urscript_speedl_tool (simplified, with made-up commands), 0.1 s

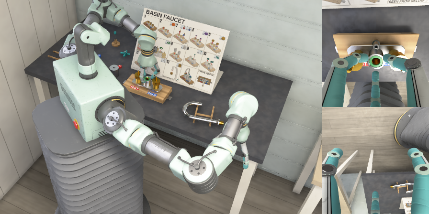R 299 1098 882, 0 100 0, -52 0 85, 142, tips 0 -82 147, 71 41 147, -71 41 147. L -27 1270 1491, 0 100 0, 100 0 6, 42, tips 0 27 146, 23 -12 146, -29 -16 148. Base. Camera 2205, 2 71 71, 100 -3 0

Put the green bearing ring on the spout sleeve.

right: speedl(in_tool([0.000, 0.000, 0.000, 0.00, 0.00, 0.00]), a=5)
right: rq_move(0)
right: set_thumb([0.000, 0.000, 0.000])
right: set_index([0.000, 0.000, 0.000])
right: set_middle([0.000, 0.000, 0.000])
left: speedl(in_tool([0.052, -0.085, -0.129, 0.00, 0.00, 0.00]), a=5)
left: rq_move(136)
left: set_thumb([0.000, 0.000, 0.000])
left: set_index([0.000, 0.000, 0.000])
left: set_middle([0.000, 0.000, 0.000])
set_base([0.000, 0.000, 0.00])
